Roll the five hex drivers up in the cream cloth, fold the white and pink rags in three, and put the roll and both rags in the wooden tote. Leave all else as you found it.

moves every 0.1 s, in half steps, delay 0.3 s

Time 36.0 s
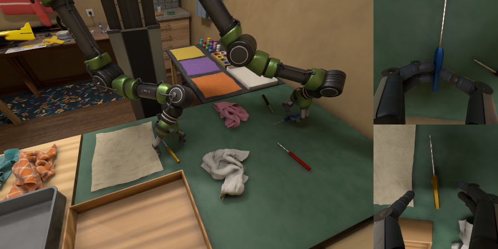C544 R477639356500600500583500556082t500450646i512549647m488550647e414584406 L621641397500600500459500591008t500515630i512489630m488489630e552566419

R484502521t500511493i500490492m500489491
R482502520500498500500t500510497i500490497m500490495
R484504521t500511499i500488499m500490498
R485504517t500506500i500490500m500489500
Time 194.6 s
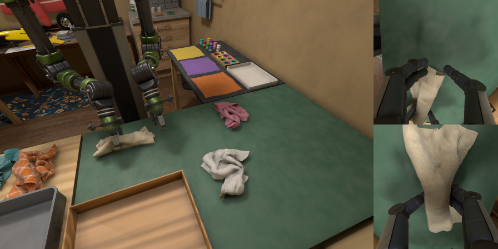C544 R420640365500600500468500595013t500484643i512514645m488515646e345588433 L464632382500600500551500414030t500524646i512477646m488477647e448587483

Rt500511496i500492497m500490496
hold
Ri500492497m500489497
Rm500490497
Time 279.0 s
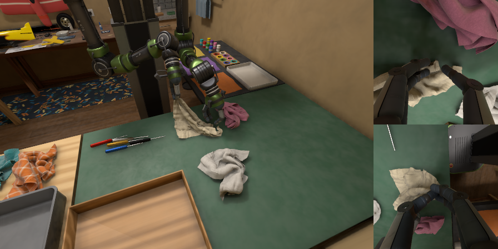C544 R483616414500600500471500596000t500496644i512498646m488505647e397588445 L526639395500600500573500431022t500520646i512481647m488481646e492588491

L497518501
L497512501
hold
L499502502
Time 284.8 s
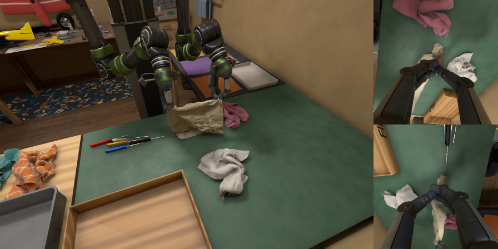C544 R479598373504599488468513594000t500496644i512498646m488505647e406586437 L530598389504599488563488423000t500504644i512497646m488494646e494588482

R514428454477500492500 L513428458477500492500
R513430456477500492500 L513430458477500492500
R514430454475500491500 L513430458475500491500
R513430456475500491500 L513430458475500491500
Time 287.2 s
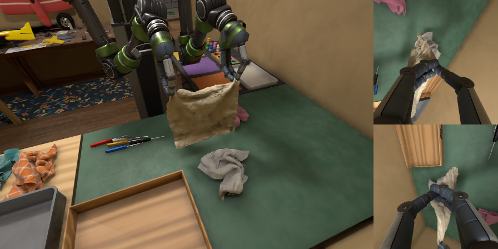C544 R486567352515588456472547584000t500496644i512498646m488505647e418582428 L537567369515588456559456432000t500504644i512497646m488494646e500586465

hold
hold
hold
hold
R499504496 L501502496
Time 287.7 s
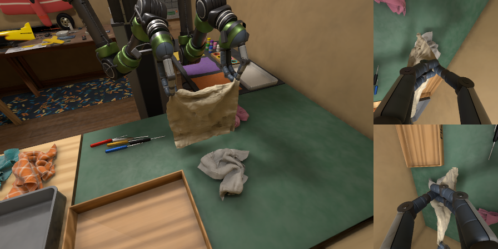C544 R486567352515588456472547584000t500496644i512498646m488505647e418582428 L537567369515588456559456432000t500504644i512497646m488494646e500586465

R500510487 L508508490
R502518477502500501500 L515516482501498503500
R504522470504500501500 L519524475503496503500
R506526464 L521528469503496503500
R507530462504500501500 L524530468503496503500
R504536470504500501500 L519534475503498503500
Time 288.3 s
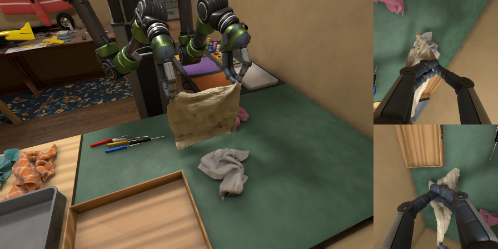C544 R486569350515589456472546584000t500496644i512498646m488505647e418582428 L538569367515589456560457433000t500504644i512497646m488494646e500586464

R500542481506500502500 L513542486505498504500
R496554501508500503500 L503552503508498503500
R491562520508500503500 L495560521508498503500
R484566539508500503500 L487564538508500503500
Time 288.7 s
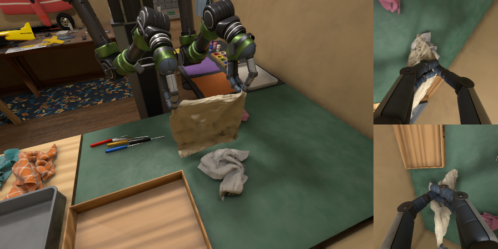C544 R488575344514590459471544585000t500496644i512498646m488505647e418581425 L542575362514590459562460433000t500504644i512497646m488494646e501586461

R480564550508500503500 L483566549508500503500
R478564556508500503500 L480566557508500503500
R478564558508500503500 L480566559508500501500
R479566560509500503500 L478566562508500501500
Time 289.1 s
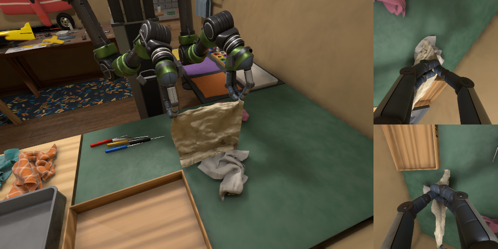C544 R487585347512592463470539587000t500496644i512498646m488505647e415583428 L542585365512592462563464431000t500504644i512497646m488494646e500587466

R477568566509500503500 L477568566509500503500
R475574572511500504500 L474572574511500504500
R471578577512500502500 L473576577511500504500
R470578581511500504500 L472578581511500504500
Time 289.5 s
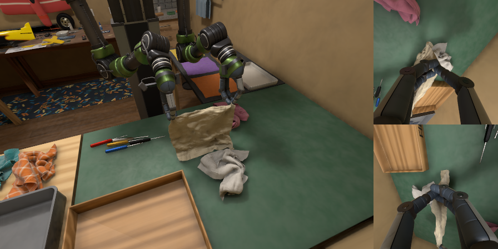C544 R483596357511594467470535589000t500496644i512498646m488505647e408586434 L538596375511594467563467430000t500504644i512497646m488494646e496588477

R470578581511500504500 L472578581511500504500
R472576581511500504500 L472578581511500504500
R472576579511500504500 L472574579509500503500
R472572579509500503500 L472572579509500503500
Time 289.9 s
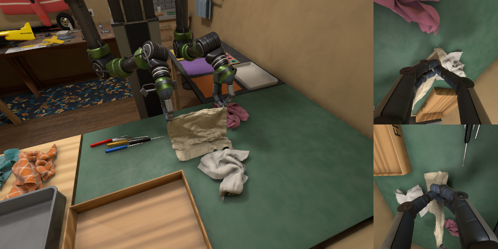C544 R479609369509596473469529591000t500496644i512498646m488505647e399588441 L534609388509596473564473428000t500504644i512497646m488494646e491588491

R471568577509500503500 L472568579509500503500
R471566577508500503500 L473566577509500503500
R471564577508500503500 L473564577508500503500
R473560577508500503500 L474560576508500503500
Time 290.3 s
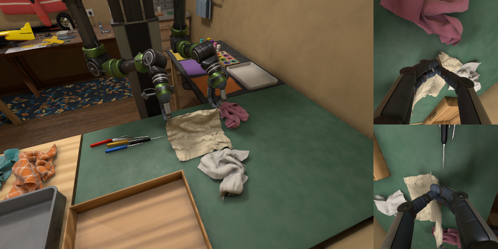C544 R475621382507597478469523592000t500496644i512498646m488505647e390588447 L530621401507597478565479427000t500504644i512497646m488494646e486585504

R474556576509500503500 L474556576510500501500
R474550574511500504500 L474550574510500501500
R476546570512500502500 L475546572511500504500
R478540564512500502500 L478540564509500503500
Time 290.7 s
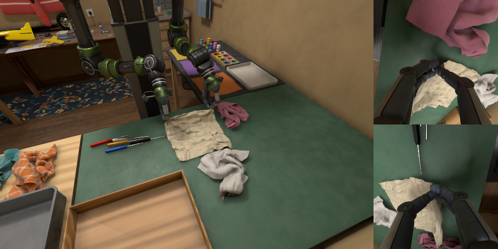C544 R470632395506598482468519593000t500496644i512498646m488505647e382588450 L525632413505598483565483426000t500504644i512497646m488494646e482581516

R481532555509500503500 L483532555509500503500
R484524541508500503500 L486524540
R490518528 L490518528506500502500
R493512519504500501500 L493512519
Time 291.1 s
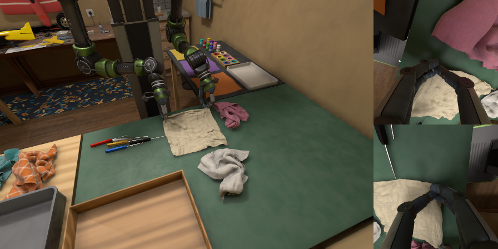C544 R466639406504599488468512594000t500496644i512498646m488505647e376587451 L521639425504599488565489425000t500504644i512497646m488494646e479577524

R495510513 L495510513
hold
L499502504
hold
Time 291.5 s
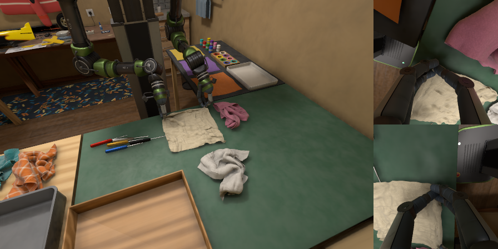C544 R465642411503600491468509594000t500496644i512498646m488505647e373587450 L520642429503600491565492425000t500504644i512497646m488494646e478575528

hold
hold
hold
L502500501
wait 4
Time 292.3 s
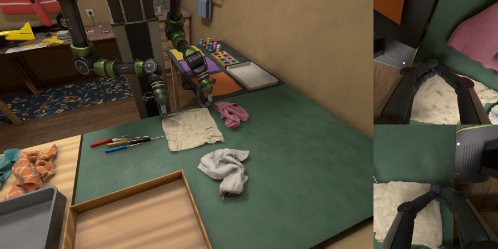C544 R465643412503600491468509594000t500496644i512498646m488505647e373587450 L520643430503600491565492425000t500504644i512497646m488494646e478575528

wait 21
R497502501 L499500502
R497504503 L499502504
R496504505 L500504506
R497504508 L500506506
hold
hold
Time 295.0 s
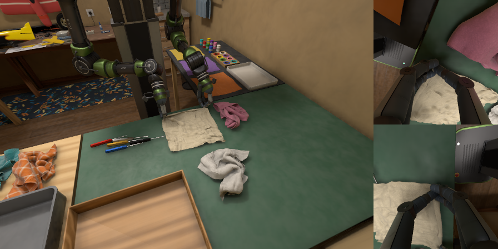C544 R464643412503600492468509594000t500496644i512498646m488505647e373587450 L520643430503600491565492425000t500504644i512497646m488494646e477575528

hold
L499500502
hold
hold
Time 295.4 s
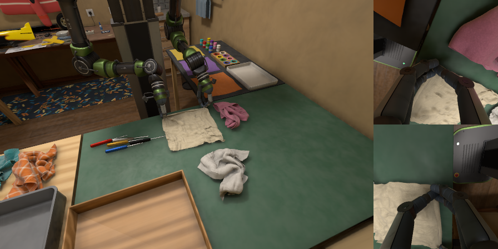C544 R464644413503600491468509594000t500496644i512498646m488505647e372587450 L520644431503600491565492425000t500504644i512497646m488494646e477574528

Rt500521487i500485490m500481489 Lt500479487i500517490m500517491
Rt500506495i500500497m500495495 Lt500494495i500503496m500504496
Rt500488500i500513500m500511499 Lt500512500i500487500m500490500
Rt500481502i500518501m500515500 Lt500519502i500485501m500485501
Rt500479503i500516501m500518501 Lt500521503i500480502m500483502
R500500500t500488502i500515502m500511501 Lt500512501i500488501m500490501
Rt500496500m500505500 Lt500504500i500494500m500496500
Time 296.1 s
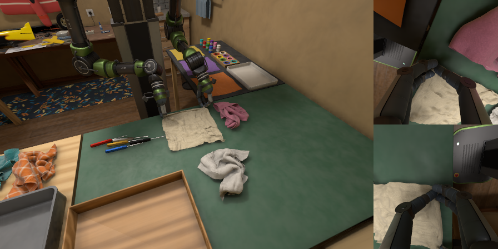C544 R464644413503600492468509594000t500492643i512504645m488509645e372587450 L520644431503600492565492425000t500508643i512492645m488490645e477574529

Ri500505500
Rt500501500 Lt500499500m500501500
hold
hold
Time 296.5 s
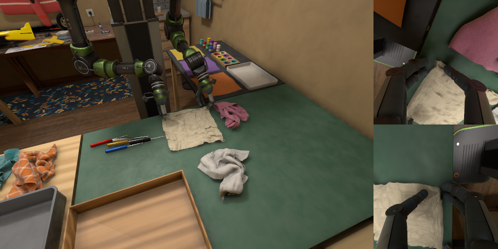C544 R464644413503600492468509594028t500476646i512521647m488522646e372587450 L520644431503600492565492425030t500524645i512478646m488477646e477574528

R497494501t500491500i500509500m500509500 L500494500
R497488503502500501500t500483500i500518500m500517500 L499488502
R496480505t500476500i500525500m500524500 L501480504502500501500
R494474504t500473500i500527500m500527500 L501474503
R490468499504506499500t500477500i500524500m500524500 L510466495504498501500
R482464490506512500500 L518460485506496502500
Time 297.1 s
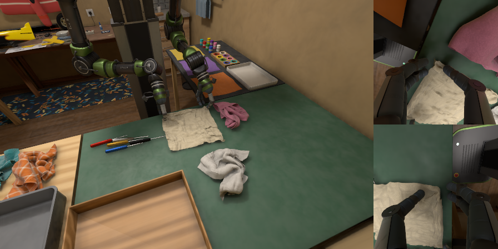C544 R464643413503600492468508594050t500466646i512533647m488533647e372587450 L520643431503600492565492425028t500523645i512478646m488478647e477574529

R475460474506522500500t500493499 L532452469506494502500
R469456462508530503500 L542448453508490503500
R465456454508534503500 L551446446508488503500
R462456451508536503500 L554444443508488503500
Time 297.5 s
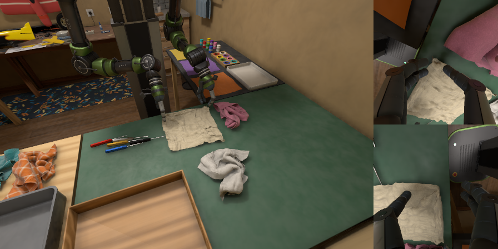C544 R462638412502600494472506596102t500440646i512559647m488559647e372586451 L522637430502600494566494425028t500523645i512478646m488478647e476575527

R458462449506538502500 L558446444506488502500
R455470448504542501500 L561450447506486502500
R449480446502544501500 L568456452504484501500
R446490443502546501500 L573460454502482501500
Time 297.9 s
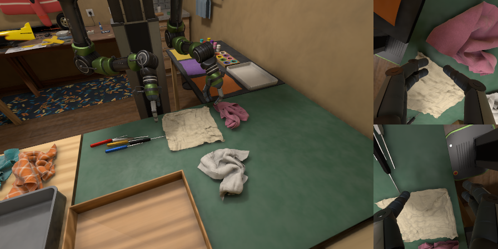C544 R456630405501600498490502600104t500439645i512560647m488560647e374587452 L530629422500600498571498429028t500523645i512478646m488478647e479581514

R444496442500548500500 L577462455500482500500
R442498442499550502500 L579464456501482498500
R442500442499550502500 L578464457501482498500
R442500442499550502500 L576466459501482498500
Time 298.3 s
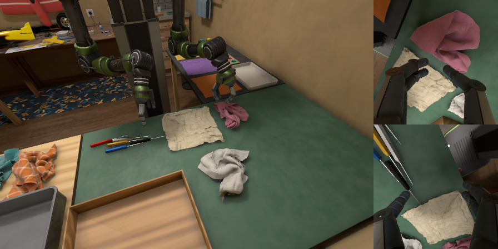C544 R448627396501600501515499599104t500439645i512560647m488560647e376587454 L541621413499600500577500436028t500523645i512478646m488478647e485586499

R440500441499550502500 L566470464500484500500
R443498440497550501500 L550476471500488500500
R440498441497550501500 L531484483
R440498441500550500500
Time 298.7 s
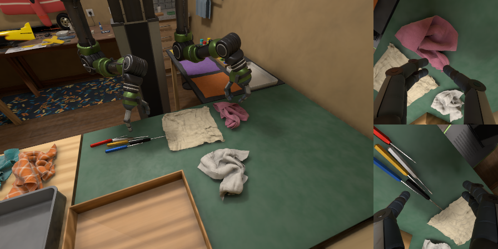C544 R439627386500600501543499590104t500439645i512560647m488560647e379587455 L554616406500600500583500444028t500523645i512478646m488478647e493588485

R442498442500550500500
R444500442500550500500
R450502449499548502500
R456508457499548502500
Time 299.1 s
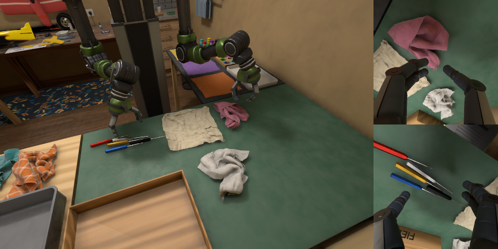C544 R429627376501600500567499575104t500439645i512560647m488560647e384588453 L559614403499600500585501448028t500523645i512478646m488478647e497588478

R468512470499548502500
R478516479499548502500
R487516489499542502500
R489514494500532500500
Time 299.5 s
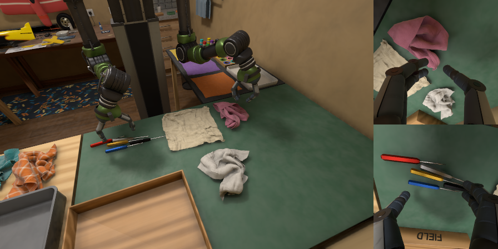C544 R421628367500600501585499553104t500439645i512560647m488560647e389588448 L559614403500600500585500448028t500523645i512478646m488478647e497588478

R494508498500520500500
R496504499
hold
hold
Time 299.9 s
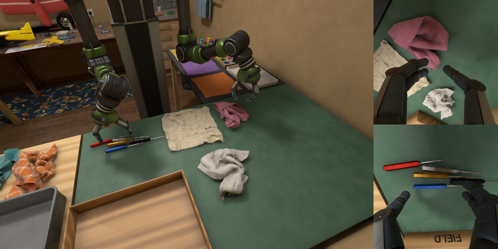C544 R419631365500600500594500533104t500439645i512560647m488560647e391588444 L559614403500600500585500448028t500523645i512478646m488478647e497588478

hold
R485504495
R469512485
R446522473498502499500
R432530465
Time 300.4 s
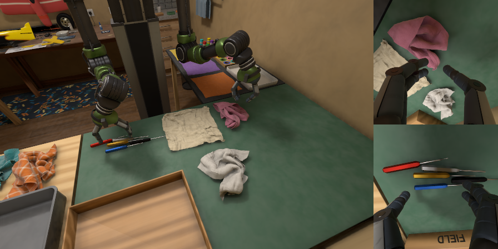C544 R419631365500600501595500530104t500439645i512560647m488560647e392588443 L559614403500600500585500448028t500523645i512478646m488478647e497588478

R431534467
R442532473500502500500
R462530482
R478526490
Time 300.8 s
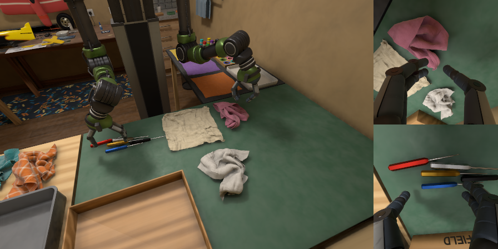C544 R412634361500600500595500530104t500439645i512560647m488560647e391588443 L559614403500600500585500448028t500523645i512478646m488478647e497588478

R491524497
R497518497
R500510494
R502504488
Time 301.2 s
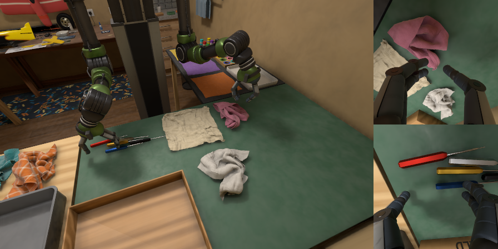C544 R404640357501600501596499529104t500439645i512560647m488560647e391588443 L559614403500600500585500448028t500523645i512478646m488478647e497588478

R503500484
R507500481
R507500479
R507498479
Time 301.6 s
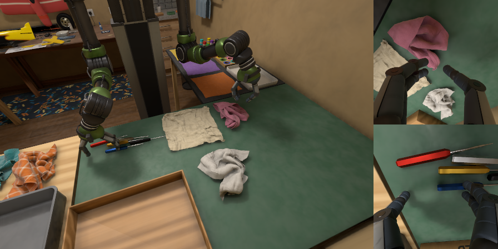C544 R404642356500600500596500529105t500439645i512560647m488560647e391588442 L559614403500600500585500448028t500523645i512478646m488478647e497588478

R507492481
R509488486
R515484495
R524482504
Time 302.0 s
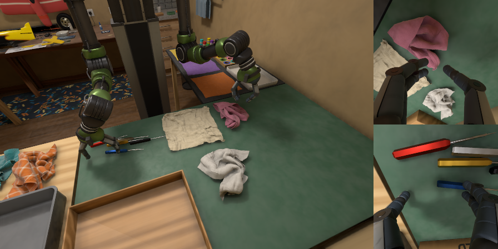C544 R405642353500600500596500529105t500439645i512560647m488560647e393588439 L559614403500600500585500448028t500523645i512478646m488478647e497588478

R538486511
R549492517
R548496519
R539498516
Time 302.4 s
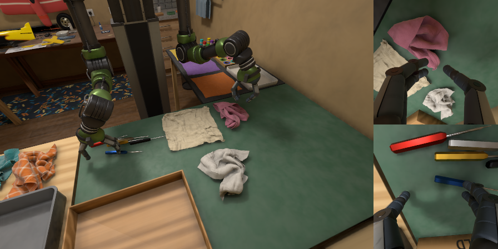C544 R408640351500600500596500529105t500439645i512560647m488560647e394588437 L559614403500600500585500448028t500523645i512478646m488478647e497588478

R524498510
R511500506500500500500
hold
hold
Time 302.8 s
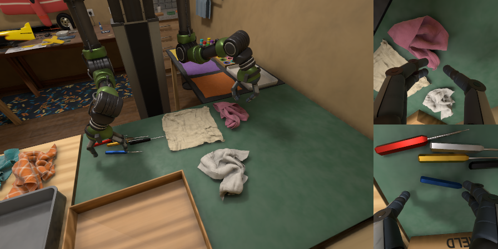C544 R415639353500600500596500529105t500439645i512560647m488560647e395588436 L559614403500600500585500448028t500523645i512478646m488478647e497588478

hold
R499498502500506500500
R501500504500512500500
R502500507500520500500
R503500510500526500500
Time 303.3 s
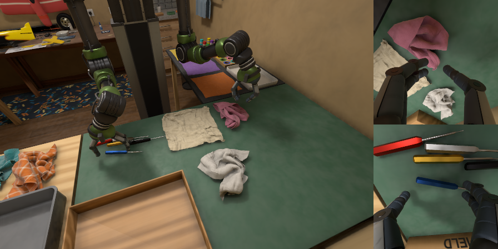C544 R417639354500600500596500529105t500439645i512560647m488560647e395587436 L559614403500600500585500448028t500523645i512478646m488478647e497588478

R504500512500530500500
R504500512500532500500
R502500511500528500500
R502500507500522500500
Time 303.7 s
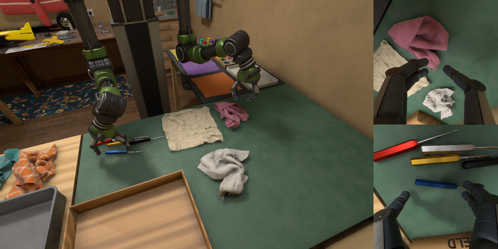C544 R417639355500600500598500520105t500439645i512560647m488560647e395587435 L559614403500600500585500448028t500523645i512478646m488478647e497588478

R501500504500514500500
hold
hold
hold
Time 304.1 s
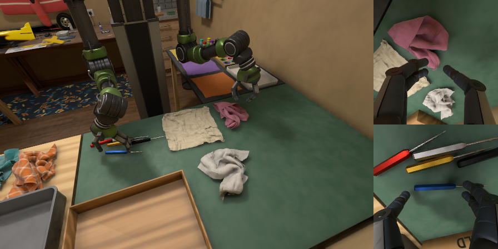C544 R418639356500600500600500504105t500439645i512560647m488560647e396587434 L559614403500600500585500448028t500523645i512478646m488478647e497588478

R497506501
R497512501
R496520501
R496522501
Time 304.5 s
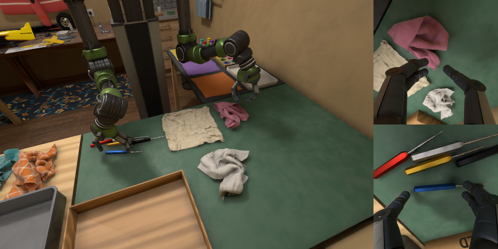C544 R418640356500600500600500501105t500439645i512560647m488560647e396587433 L559614403500600500585500448028t500523645i512478646m488478647e497588478

R496522501
R497518501
R497514501
R499508502
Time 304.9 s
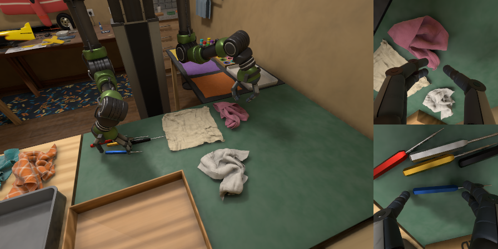C544 R417643356500600500600500501105t500439645i512560647m488560647e396587434 L559614403500600500585500448028t500523645i512478646m488478647e497588478

R499504502
hold
R499502502500502500500
hold
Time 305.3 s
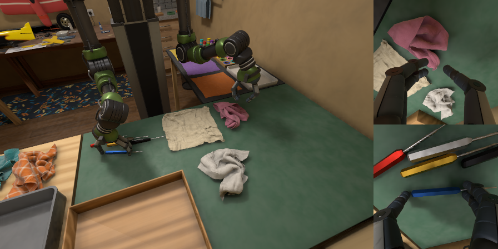C544 R417645356500600500600500501105t500439645i512560647m488560647e396587434 L559614403500600500585500448028t500523645i512478646m488478647e497588478

hold
hold
Rt500506500i500495500m500495500
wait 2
Rt500506500i500495500m500495500
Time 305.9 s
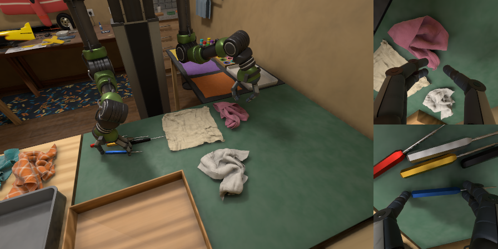C544 R417645356500600500600500500104t500439645i512560647m488560647e396587434 L559614403500600500585500448028t500523645i512478646m488478647e497588478

Rt500506500i500494500m500494500
Rt500506500
Rt500506500i500494500m500494500
Rt500501500i500494500m500494500
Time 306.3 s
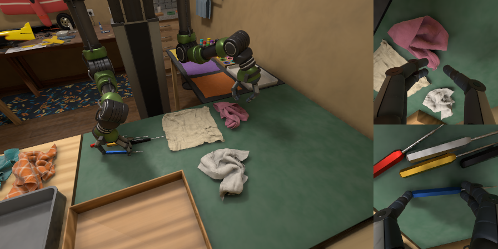C544 R417645356500600500600500500094t500446645i512557646m488557646e396587434 L559614403500600500585500448028t500523645i512478646m488478647e497588478

Ri500493501m500493501
Ri500493501m500493501
hold
hold
Ri500494500m500494500
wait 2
